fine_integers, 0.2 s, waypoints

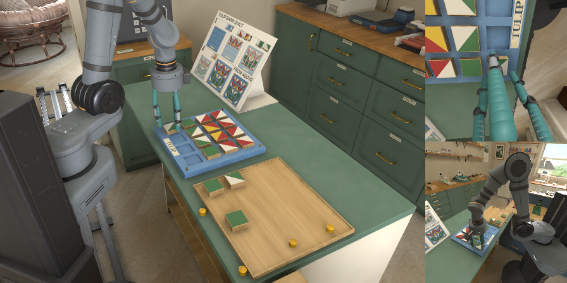R 448 -86 50, 0 0 -100, -100 -1 0, 61. Base. Camera -411 -568 671, 76 29 -58, 36 -93 0
44789,-8644,4987,-22293,22090,-60,6102,0,0,0

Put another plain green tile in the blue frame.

43994,-9431,6395,-22288,22098,-42,6102,10,11,-1
